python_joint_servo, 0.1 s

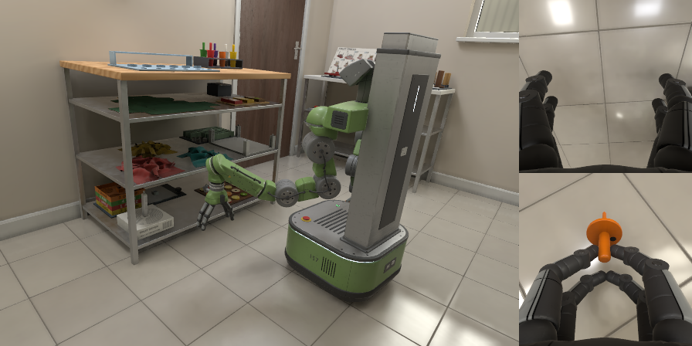R joints 74 -39 68 48 52 -65 44, 302 -548 67, 56 -26 -79, -42 -91 0, 10, tips 19 -14 147, 18 12 147, -18 7 144, -18 -6 145. L joints 51 -19 81 55 109 161 148, 332 504 277, 0 0 -100, 0 -100 0, 126, tips 18 74 147, 18 -74 147, -18 -74 147, -18 74 147. Torso joints 42. Base. Camera -679 1239 962, 68 -65 -34, -67 -74 7
right.servo_j([1.290, -0.686, 1.195, 0.836, 0.903, -1.126, 0.771])
right.gripper.move(0.010)
right.move_thumb(0.019, -0.014, 0.147)
right.move_index(0.018, 0.012, 0.147)
right.move_middle(-0.018, 0.007, 0.144)
right.move_ring(-0.018, -0.006, 0.145)
left.servo_j([0.882, -0.338, 1.415, 0.967, 1.900, 2.803, 2.588])
left.gripper.move(0.126)
left.move_thumb(0.018, 0.074, 0.147)
left.move_index(0.018, -0.074, 0.147)
left.move_middle(-0.018, -0.074, 0.147)
left.move_ring(-0.018, 0.074, 0.147)
torso.move(0.042)
base.move(0.000, 0.000, 0.000)

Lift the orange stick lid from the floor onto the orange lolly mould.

right.servo_j([1.291, -0.693, 1.206, 0.842, 0.905, -1.140, 0.781])
right.gripper.move(0.000)
right.move_thumb(0.019, -0.005, 0.144)
right.move_index(0.018, 0.000, 0.143)
right.move_middle(-0.018, 0.004, 0.142)
right.move_ring(-0.018, -0.003, 0.143)
